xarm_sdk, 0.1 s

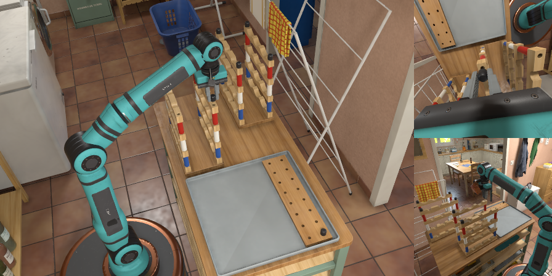R 487 278 1226, 0 0 -100, -95 -32 0, 20. Base. Camera 610 -987 2300, -9 70 -71, 100 4 -8
arm.set_servo_cartesian([487.4, 278.4, 1225.8, -180.0, 0.1, -71.4])
arm.set_gripper_position(157)
base.move(0.0, 0.0, 0.0)

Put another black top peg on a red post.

arm.set_servo_cartesian([488.0, 278.1, 1215.6, -180.0, 0.2, -71.4])
arm.set_gripper_position(0)
